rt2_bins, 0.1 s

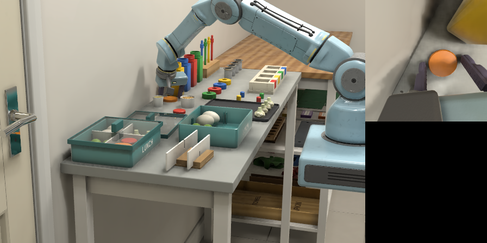R 706 -265 18, 26 -28 -93, -75 -66 -1, 64. Base. Camera 54 1686 516, 27 -92 -28, -96 -28 0

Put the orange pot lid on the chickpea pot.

0 127 127 128 128 127 128 30 128 128 128
